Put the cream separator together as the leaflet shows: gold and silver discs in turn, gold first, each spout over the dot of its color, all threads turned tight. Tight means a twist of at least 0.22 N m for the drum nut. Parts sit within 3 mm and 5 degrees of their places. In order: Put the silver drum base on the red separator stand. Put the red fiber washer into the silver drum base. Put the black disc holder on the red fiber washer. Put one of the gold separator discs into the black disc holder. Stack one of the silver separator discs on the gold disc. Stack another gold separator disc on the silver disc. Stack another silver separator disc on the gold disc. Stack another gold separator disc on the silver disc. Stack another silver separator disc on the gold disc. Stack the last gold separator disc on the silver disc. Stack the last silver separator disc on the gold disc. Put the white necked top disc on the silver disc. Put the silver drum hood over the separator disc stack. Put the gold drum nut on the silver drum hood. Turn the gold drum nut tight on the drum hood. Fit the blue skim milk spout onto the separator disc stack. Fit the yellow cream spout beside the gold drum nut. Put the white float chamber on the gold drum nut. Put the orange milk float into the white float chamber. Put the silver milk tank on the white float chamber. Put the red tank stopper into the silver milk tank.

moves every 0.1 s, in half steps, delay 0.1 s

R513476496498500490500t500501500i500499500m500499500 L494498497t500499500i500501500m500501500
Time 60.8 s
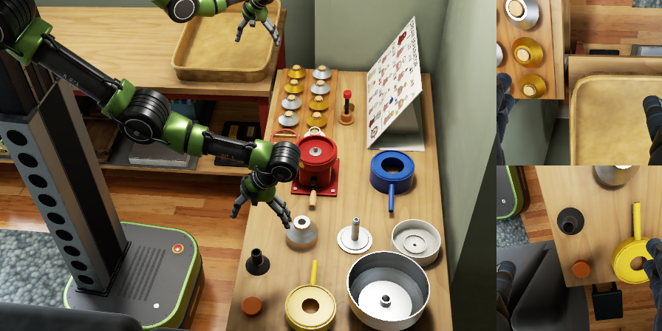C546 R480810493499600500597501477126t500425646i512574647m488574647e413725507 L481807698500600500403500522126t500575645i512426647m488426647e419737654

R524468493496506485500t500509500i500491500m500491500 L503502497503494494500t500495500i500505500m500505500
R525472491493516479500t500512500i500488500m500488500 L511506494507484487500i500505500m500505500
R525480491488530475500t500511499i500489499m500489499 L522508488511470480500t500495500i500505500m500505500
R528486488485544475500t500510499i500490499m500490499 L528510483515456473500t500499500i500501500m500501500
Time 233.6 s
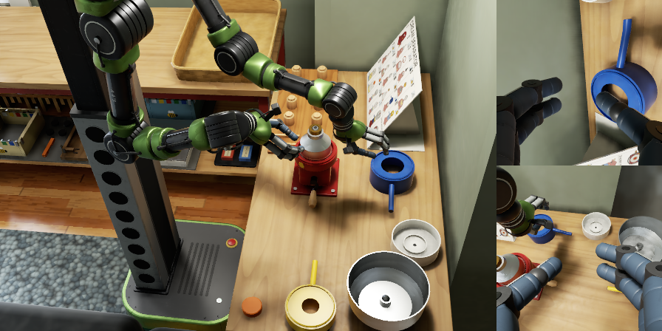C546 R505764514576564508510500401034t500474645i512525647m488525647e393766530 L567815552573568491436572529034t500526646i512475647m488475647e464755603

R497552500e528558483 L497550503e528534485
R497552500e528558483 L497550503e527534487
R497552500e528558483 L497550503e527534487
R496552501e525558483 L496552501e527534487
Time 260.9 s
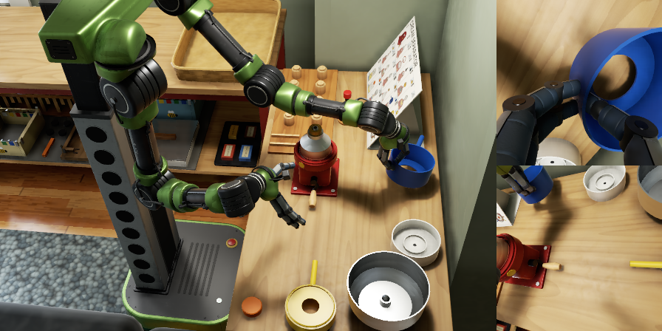C546 R505805507567569526504532405126t500413638i512586639m488587638e403808525 L582838561504600502596495529000t500506645i512495645m488495646e483782599

R494518466551508516500t500496498i500503499m500502499 L448452413495490514500
R495516468551508513500 L446452412495490514500
R495518468551506511500 L445454413495490514500
R495518468551506508500 L444454415495490517500
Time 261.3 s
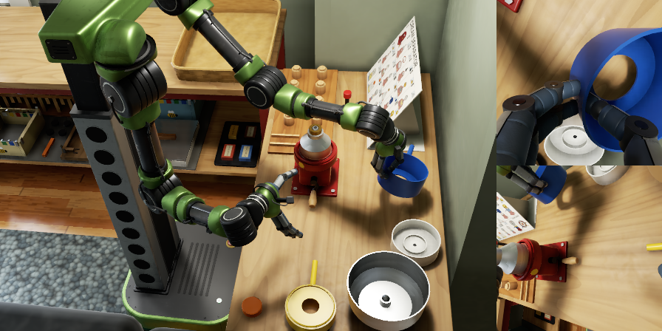C546 R504808501562564544496559419126t500413638i512586639m488586639e407808522 L573830546496600498594505534000t500506645i512495645m488495646e484777591

R494520469552508506500 L441454417493490518500
R494520469552508506500 L438454420492490520500
R494520469552508503500 L435454423490488521500
R492520468552506501500 L434454425489488523500
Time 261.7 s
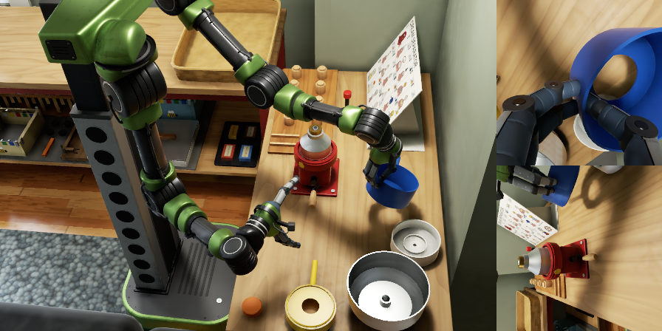C546 R504811496562550560491581442126t500411637i512588638m488588638e409808519 L563823530485599493590517540000t500506644i512495645m488495646e485770583

R492522468552506498500 L430454426488486527500
R494522466551508496500 L428454430483486531500
R495522468548508496500 L425456436481484534500
R494520472541506495500 L424458446478484537500
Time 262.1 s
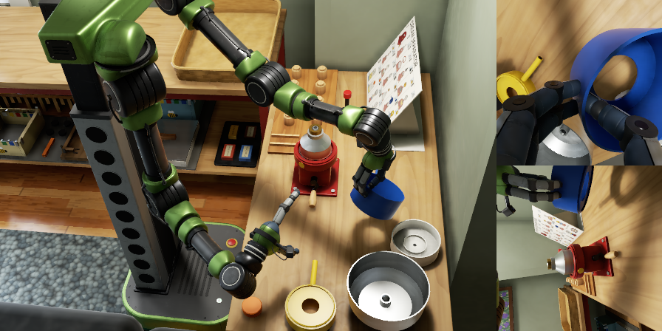C546 R503814489565526571490596474126t500411637i512588638m488588638e412808516 L550814515467593482581537545000t500506644i512495645m488495646e486761576

R494514480530504495500 L427464457475484540500
R494508489 L434468470472484540500
L443472481471484541500
L448476491468484541500
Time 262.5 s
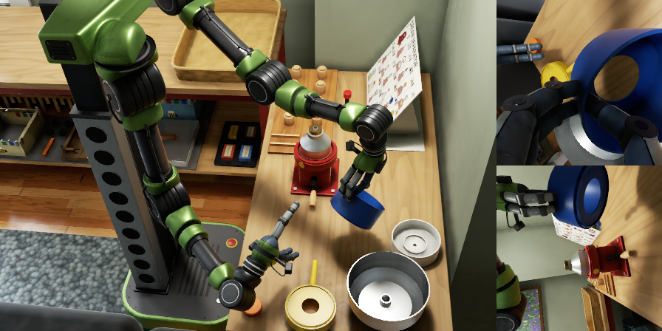C546 R503816486567516573491599487126t500411637i512588638m488588638e413808514 L540809507452581467567559545000t500506644i512495645m488495646e487760576

L453482496468486541500
L456488505467486540500
L462490508467488540500
L463492512465488539500
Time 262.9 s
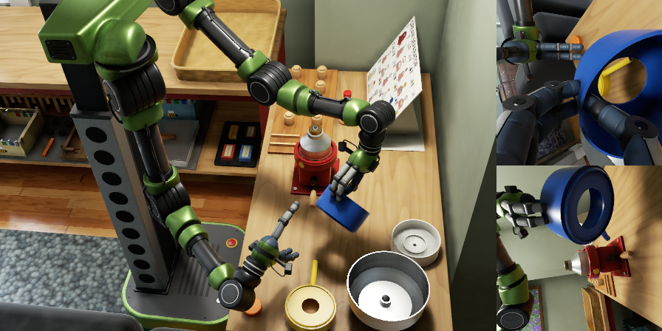C546 R503816486567516573491599487126t500411637i512588638m488588638e413808514 L533806506438559448547580537000t500505644i512495645m488495646e487765581

L468492513465488539500
L469494517464490537500
L472496517464490537500
L473498519464490537500
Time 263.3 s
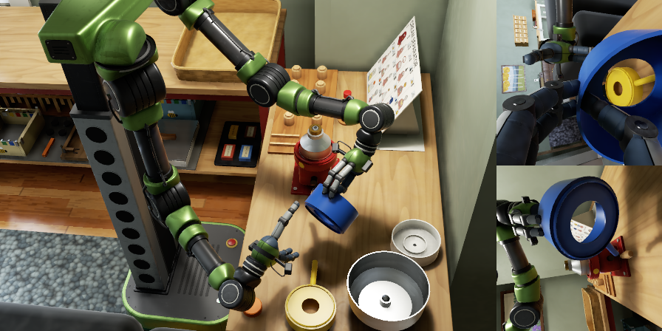C546 R503816486567516573491599487126t500411637i512588638m488588638e413808514 L528804507432532434525595521000t500505644i512495645m488495646e486772588

L476498519464492534500
L479500519467492532500
L482500516475494523500
L486500512485496513500
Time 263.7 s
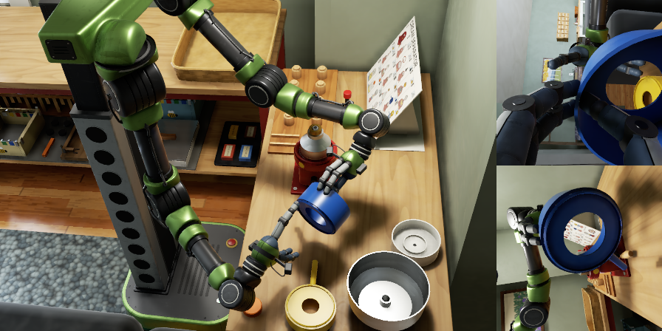C546 R503816486567516573491599487126t500411637i512588638m488588638e413808514 L524803509431504427504600501000t500505644i512495645m488495646e484778594

hold
hold
L494498503499500501500t500475484m500524486
hold
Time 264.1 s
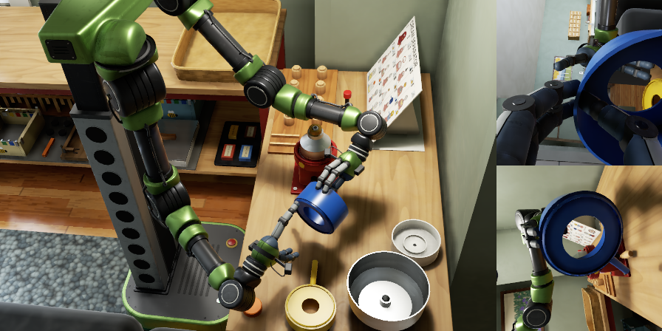C546 R503816486567516573491599487126t500411637i512588638m488588638e413808514 L524803510432498426501600497000t500505644i512495645m488495646e483780596

hold
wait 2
R499498504
R499496507 L493498504
hold
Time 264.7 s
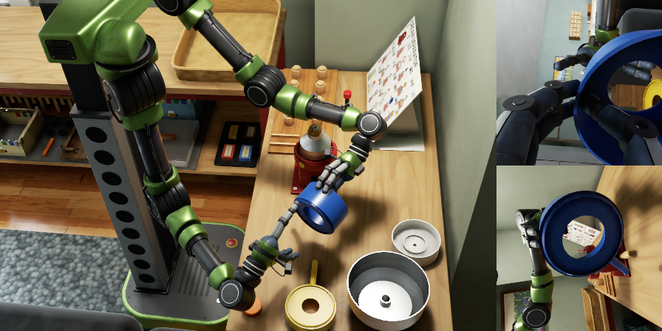C546 R503816486567516573491599487126t500411637i512588638m488588638e413808514 L524803510432498426500600497000t500505644i512495645m488495646e483780596

hold
hold
R503500508506500497500t500501501i500499501m500499501 L494488506
R510500515510500493500 L494478506
R520500525517500488500i500499500 L494472506
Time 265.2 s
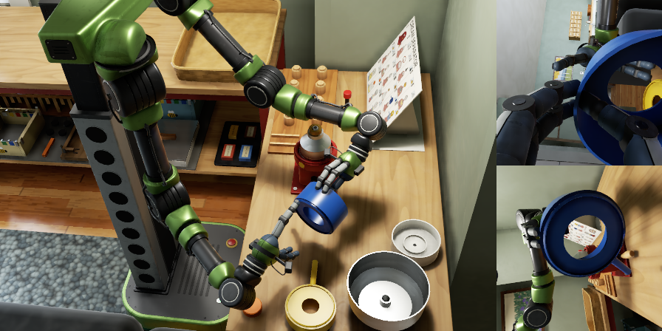C546 R503815487567515573492599487126t500411637i512588638m488588638e412808515 L523803510432498426500600497000t500505644i512495645m488495646e483780596

R526498531521498484500 L494470503
R530498535524498481500 L494470503
R532498539525500480500 L496470501
R532500539521500484500
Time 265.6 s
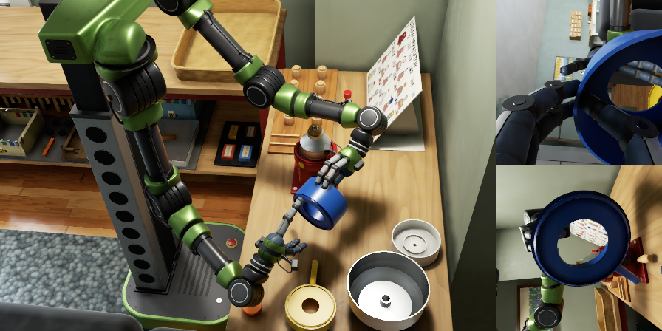C546 R508815492567501574500600499126t500412638i512587639m488587639e414808514 L523798510432498426500600497000t500505644i512495645m488495646e483780596

R530498538514500488500 L496488504
R527496535
R525494532
R522494529
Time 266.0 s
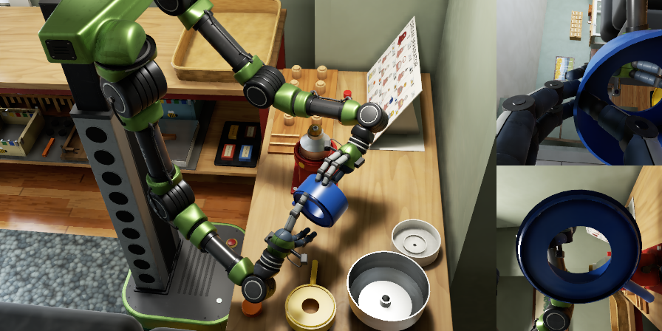C546 R513814498566489574508599509126t500412638i512587638m488587639e415808514 L523796510432498426500600497000t500505644i512495645m488495646e483780596

R519496527
R512498520
hold
hold
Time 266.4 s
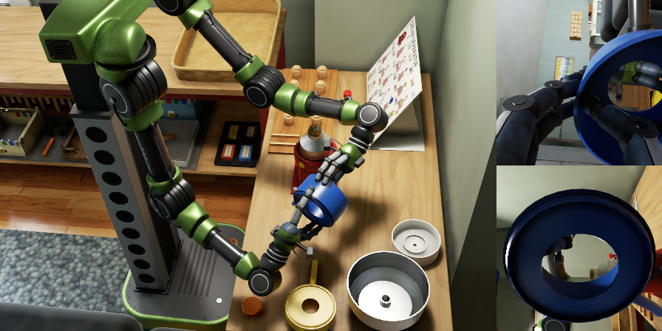C546 R517814502567488574508599509126t500412638i512587638m488587639e416808515 L523796510432498426500600497000t500505644i512495645m488495646e483780596

hold
Rt500507504i500497503m500496503
R497498503t500514507i500489507m500488507
Rt500514507i500488508m500488508
Rt500510504i500487505m500488505 Lt500476485m500525485
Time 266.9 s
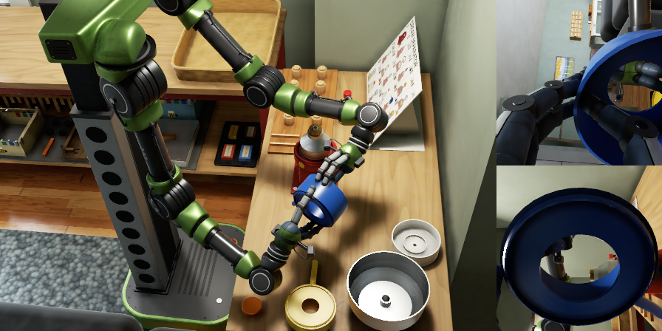C546 R517813503567488574508599509126t500418641i512584641m488583641e415808515 L523796510432498426500600497000t500505644i512495645m488495646e483780596

Rt500505502i500497501m500499500
R497500503t500515505i500493502m500493502
Rt500527507i500485505m500484505
Rt500535507i500477507m500476507
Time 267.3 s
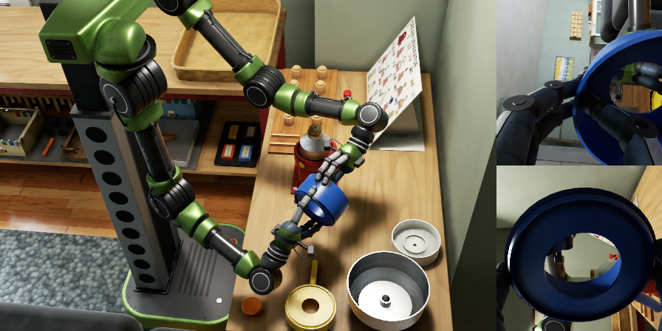C546 R517813503567488574508599509126t500426645i512577644m488578644e415808515 L523796510432498426500600497000t500505644i512495645m488495646e483780596

Ri500476507m500475507
Rt500531505i500475507
Rt500525499i500482504m500483504
Rt500486495i500511496m500511496
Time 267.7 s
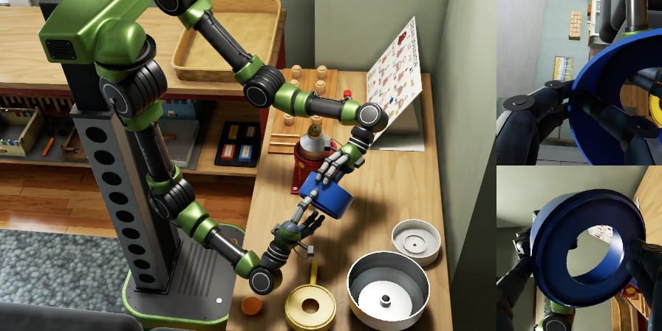C546 R517813502566488574508599509093t500445650i512555651m488555651e415808515 L524797510432498426500600497000t500506644i512495646m488495646e483780596

Rt500481494
Rt500481495 L494492500
Rt500489497
R497498503t500499500 L496498504500500500500
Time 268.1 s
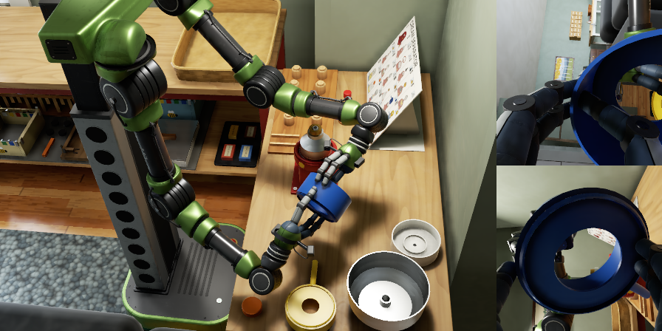C546 R517813503566488574508599509121t500427644i512564648m488566647e415808515 L523796510432498426500600497000t500505643i512495646m488496646e483780596

R490496496t500504502i500505499
R481492485t500506502i500506498
R470488471i500506498
R460484461i500501499
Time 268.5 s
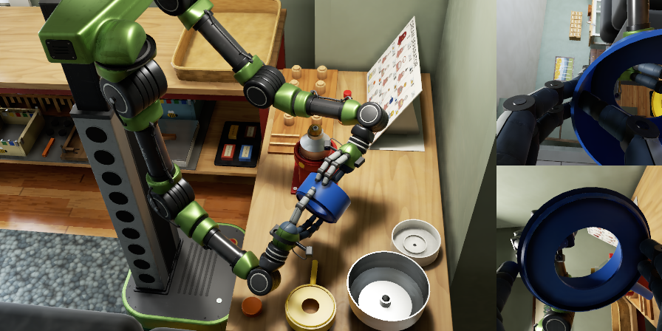C546 R516812501567489574508599509121t500430645i512569647m488568646e415808515 L523796510432498426501600497000t500505643i512495646m488496646e483780596

R454482455i500499500
R453482454
R457482458
R464484465
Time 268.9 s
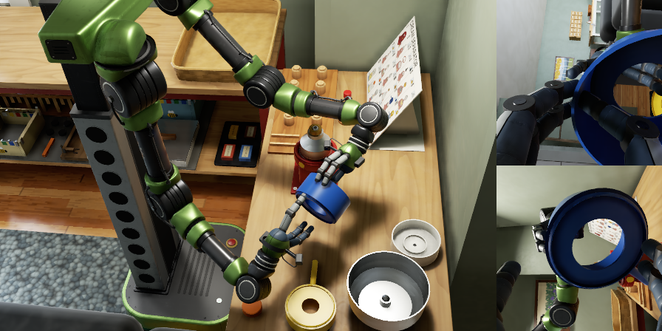C546 R509809493567489574508599508121t500431645i512569646m488568646e414808515 L523796510432498426500600497000t500505643i512495646m488496646e483780596

R476490476
R486494489 Lt500476487i500521488m500525484
hold
hold
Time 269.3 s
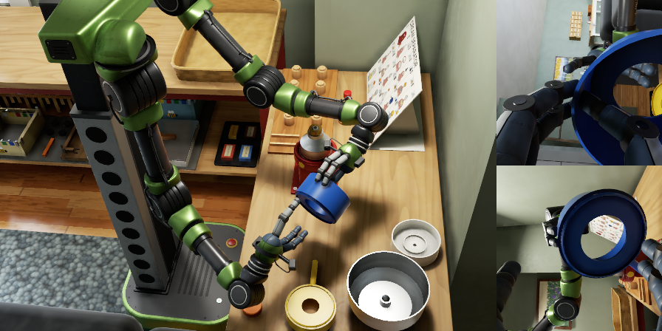C546 R505808489567489574508599508121t500431645i512569646m488568646e413808514 L523796510432498426500600497000t500505644i512495646m488496646e483780596

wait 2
Rt500499500i500501500m500502500
Rt500497500i500503500m500504500
Rt500495500i500504500m500505500
Ri500504500m500504500
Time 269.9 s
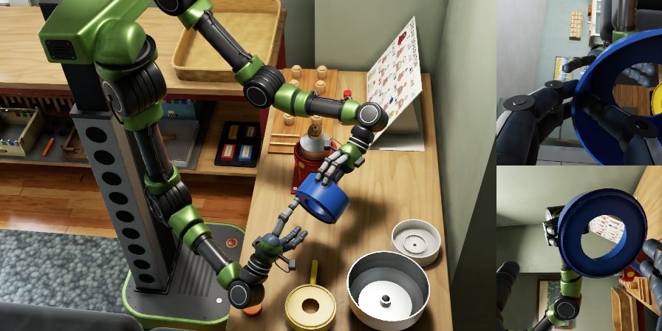C546 R505808489567488574508599509125t500428645i512571646m488571646e413808514 L523796510432498426500600497000t500505644i512495646m488496646e483780596

hold
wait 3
Rt500507500i500492500m500493500 L506500506507492501500
Rt500513500i500486500m500487500 L518502507514484505500
Rt500512500i500487500m500488500 L534504511523474508500
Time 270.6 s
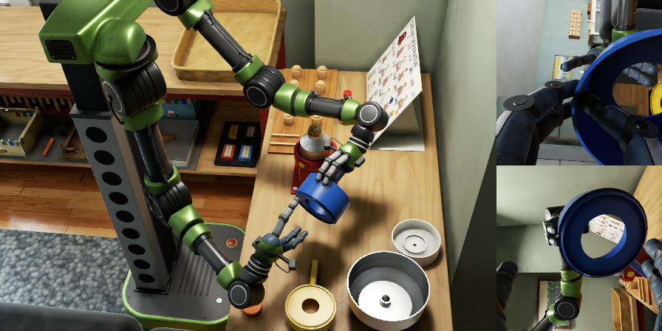C546 R505808489567488574508599509123t500429646i512569646m488569647e413808514 L524796510434499425500600499000t500505644i512495646m488496646e483780596

Rt500512500i500488500m500488500 L544504512527468509500
Rt500512500i500487500m500488500 L551506516531464511500
Rt500512500i500487500m500488500 L557508519531460511500
Rt500512500i500487500m500488500 L557512522530458509500
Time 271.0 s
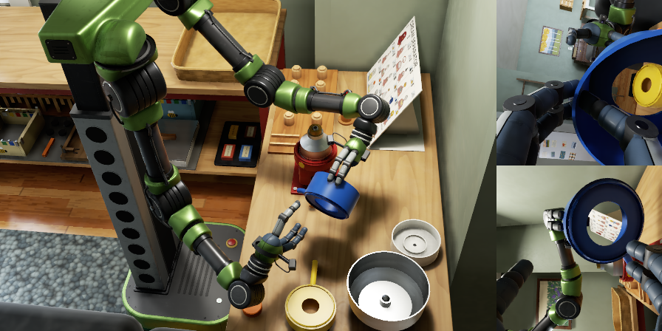C546 R505808489567488574508599509090t500446646i512552646m488553647e413808514 L533797511449509415493599515000t500505644i512495646m488496646e483781598

Rt500512500i500487500m500488500 L558516523530458509500
Rt500512500i500488500m500488500 L557520525528456508500
Rt500512500i500488500m500488500 L557522527527454507500
Rt500512500i500489500m500488500 L556528529526454505500
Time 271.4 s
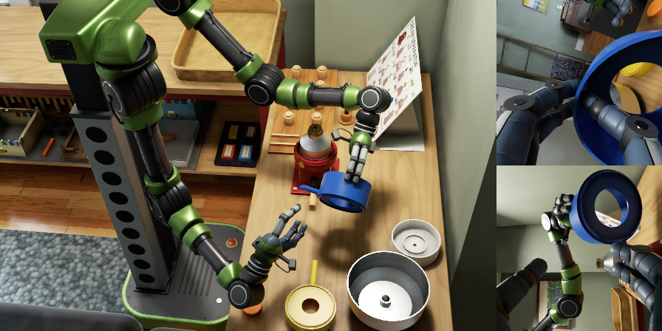C546 R505808489567488574508599509061t500460646i512537646m488539647e413808514 L544800515471523407482594529000t500506644i512495646m488496646e483782601

Rt500504500i500497500m500497500 L554530530526454505500
Rt500512497i500491498m500491498 L553534532524454504500
Rt500502500i500499500m500498500 L550538532523452502500
Rt500511497i500491498m500491498 L547542532524452501500
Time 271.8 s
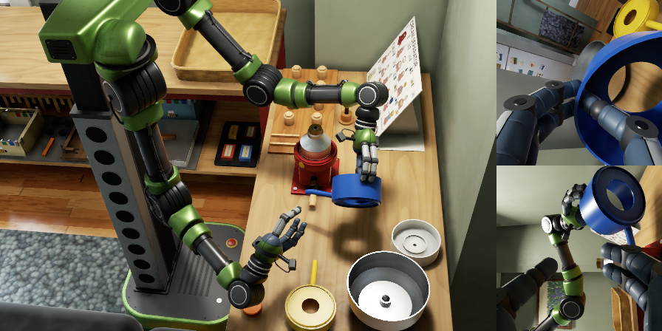C546 R505808489567488574508599509040t500472644i512528646m488529646e413808514 L555806520496536407470589536000t500506644i512495646m488496646e482784603

Rt500498501i500501501m500499501 L543544530524452501500
L539544526523452502500
L531546522520450503500
L526542519518450507500
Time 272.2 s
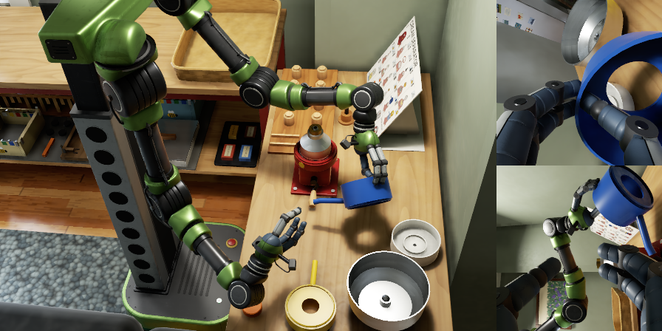C546 R505808489567489574508599508038t500472645i512527646m488527647e413808514 L563814525522549415459583537000t500506644i512495645m488496646e479787604

L520536517517450508500i500521487m500526483
L514530514516452512500
L510526513514452514500
L506520511513452518500
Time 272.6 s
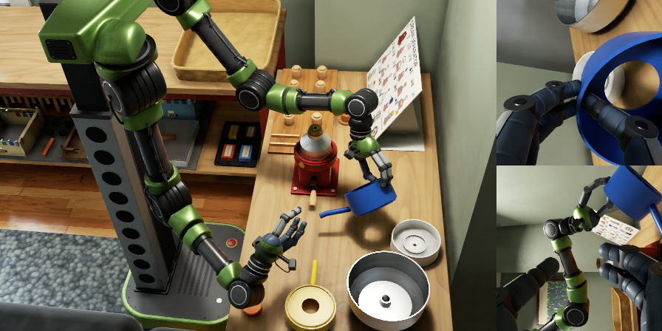C546 R505808489567488574508599509040t500471645i512528646m488528647e413808514 L568821527542558430444577531000t500506644i512496645m488496646e476788603

L502514513512452520500
L497510514510452521500
L495508514509452522500
L490506516506452525500
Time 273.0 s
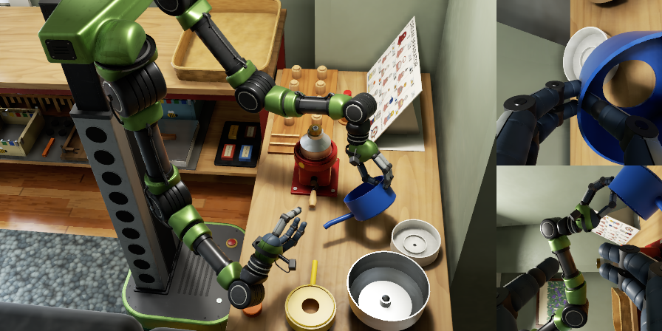C546 R505808489567488574508599509040t500471645i512528646m488528647e413808514 L569824529552568448429568518000t500506644i512496645m488496646e476788600

L489504517503454525500
L485502519503454525500
L482502519502456527500
L479502519502456530500
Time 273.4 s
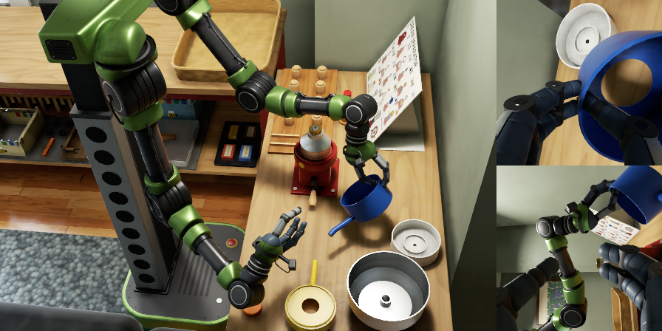C546 R505808489567488574508599509040t500471645i512528646m488528647e413808514 L567825532553577465417556498000t500506645i512496645m488496646e476786598

L475504520500456531500
L473504522498458531500
L471504522495458531500
L469504520492460534500
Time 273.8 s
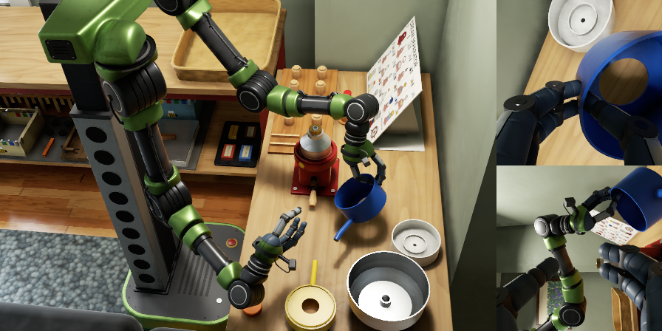C546 R505808489567488574508599509040t500471645i512528646m488528647e413808514 L564826536546586478412541475000t500506645i512496645m488496646e477785598

L466506520491460535500
R506498506494502497500 L465508519488462536500
R513498510489504495500 L465510519484464534500i500520488
R524496515480506492500 L465510516481466534500
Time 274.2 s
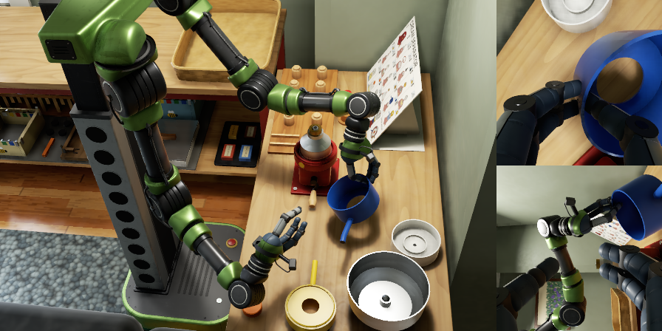C546 R506808489567489574509599507040t500471645i512528646m488528647e413808514 L558827539532593482414521453000t500507645i512496645m488496646e478786600

R533494518473508491500 L465508516476466536500
R541492521467512488500 L466506515472468534500
R547490523462512485500 L468506513471470533500
R550490526459514485500 L470502513468472530500
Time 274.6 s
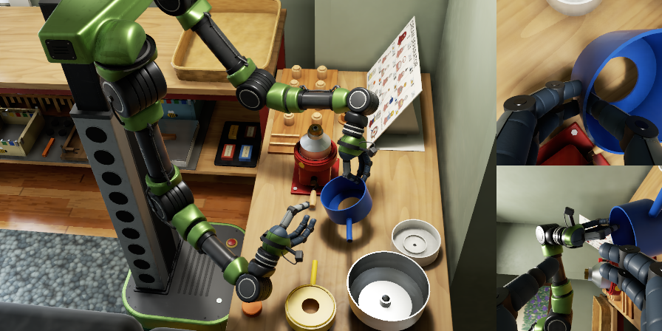C546 R512807492570497571514598491040t500471645i512528646m488528647e415808514 L552829541517595474424496435000t500507645i512496645m488496646e476789605

R551490528456514485500 L472500512467472532500
R551490528459514485500 L475496515464472529500
R550490526459514485500 L478492514464472529500
R550492526459514485500 L480488517462472527500
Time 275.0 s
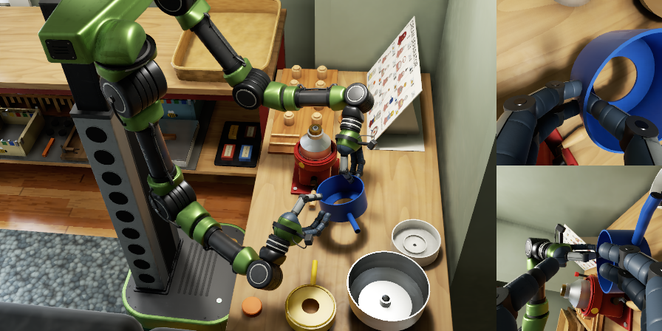C546 R522805496576507565521591465040t500471645i512528646m488528647e416808513 L548829542506590458439470427000t500507645i512496645m488496646e473793611

R550492526459514485500 L483484517461472526500
R546492525462512485500 L486482520462472525500
R540492522467510488500 L489480520464474523500
R531494517473508491500 L490478521466478520500t500474484i500519489m500525484
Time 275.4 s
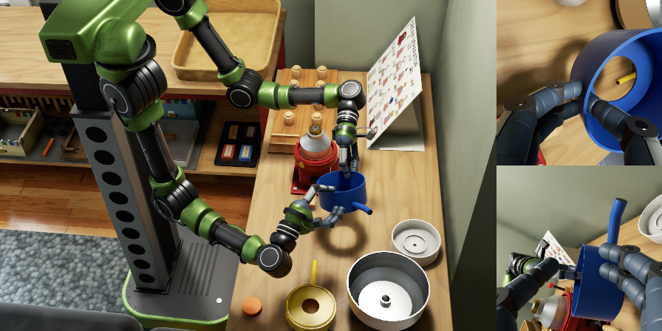C546 R530804500582514556525578443040t500471645i512528646m488528647e418807513 L545826544502580440458446427000t500507645i512496645m488496646e467797617

R523496514479506493500 L493482518472482517500
R514498508486504495500 L493488513480488512500
L496494507
hold
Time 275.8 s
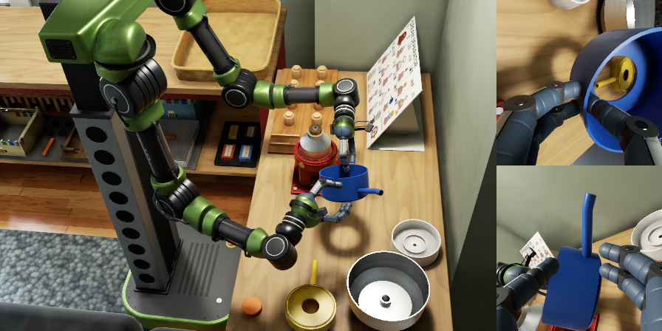C546 R535804502584517551526570433040t500471645i512528646m488528647e419807513 L545823547501570429471432433000t500507645i512496645m488496646e462800621

hold
R496500501
hold
hold
R509510506506502503500t500504500i500496500m500495500
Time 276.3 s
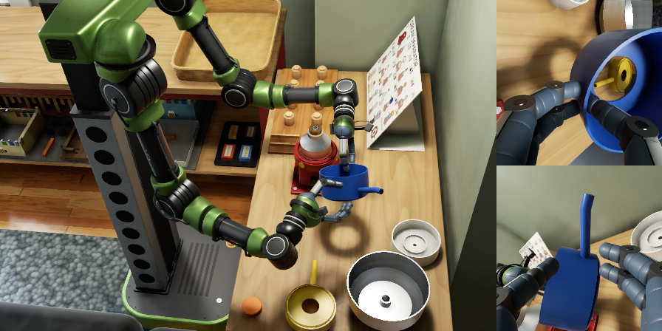C546 R535804502584517551526569433040t500471645i512528646m488528647e419807513 L545823547501569428471431433000t500507645i512496645m488496646e462800621

R523518511510502504500t500505500i500495500
R537522519511502505500t500503500i500498500m500498500
R544520526507502504500t500512496i500490497m500490497
R549518530506502503500t500504499i500497499m500496499
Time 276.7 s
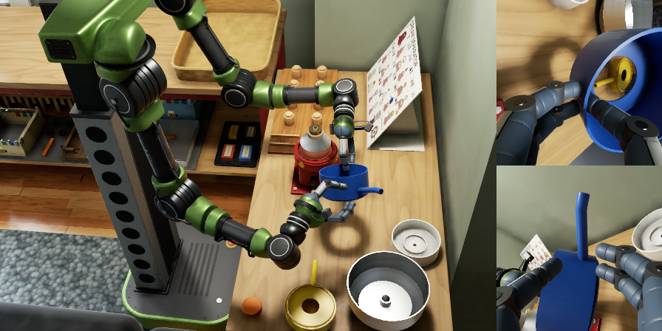C546 R539806504584517551524573436032t500475645i512524646m488524647e421807513 L544823547501570428471431433000t500507645i512496645m488496646e462800621

R550514532t500510497i500492498m500491498
R546510530t500495502i500503501m500504501
R537508525
R523504517i500505502
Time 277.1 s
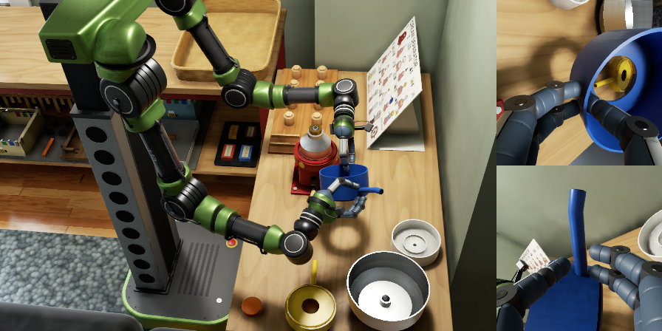C546 R547809509584517551523575438018t500483643i512518645m488517645e425806512 L545823547501570428471431433000t500507645i512496645m488496646e462800621

Rm500503501
hold
R497500503
hold
hold
